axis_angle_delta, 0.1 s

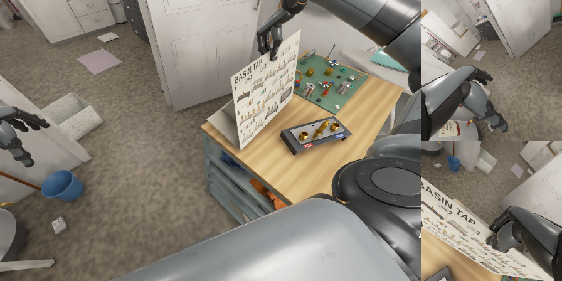R 571 -403 1173, -29 -15 -95, 83 45 -33, 0, tips 17 40 123, 24 53 124, 6 54 123, -13 53 121. L 484 301 1137, -1 0 -100, -100 0 1, 96, tips 17 11 122, 29 -105 124, 6 -105 125, -18 -105 121. Base. Head -20 55. Camera 118 -25 1473, 54 -20 -82, -34 -94 0

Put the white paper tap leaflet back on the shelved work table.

right position: 0.0 -0.1 -0.9; rotation: -0.59 0.81 0.00 1.0; thumb: 0.5 2.9 -1.4; index: -0.2 -2.2 -1.2; middle: 0.0 -0.7 -0.4; ring: 0.0 -0.4 -0.2
left position: 0.0 0.0 0.0; thumb: 0.0 0.0 0.0; index: 0.0 0.0 0.0; middle: 0.0 0.0 0.0; ring: 0.0 0.0 0.0
base: 0.0 0.0 0.0
